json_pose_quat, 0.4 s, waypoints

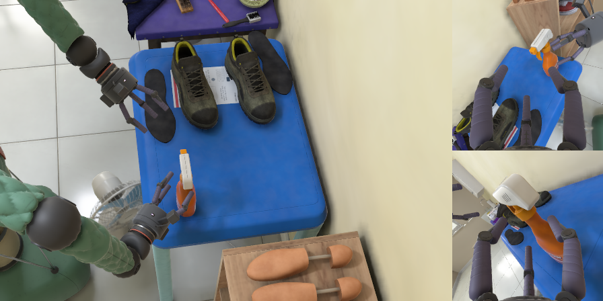R 540 -355 850, 85 52 -5, 51 -85 -10, 76. L 557 -205 963, 41 -78 -47, -89 -46 0, 76. Camera 255 -935 2207, 29 39 -87, 86 -50 6
{"right": {"position": [0.540, -0.355, 0.850], "rotation": [0.219, -0.707, -0.160, -0.653], "gripper": 0.076}, "left": {"position": [0.557, -0.205, 0.963], "rotation": [0.266, 0.734, -0.445, 0.440], "gripper": 0.076}}

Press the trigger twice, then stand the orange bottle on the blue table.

{"right": {"position": [0.480, -0.385, 0.859]}}
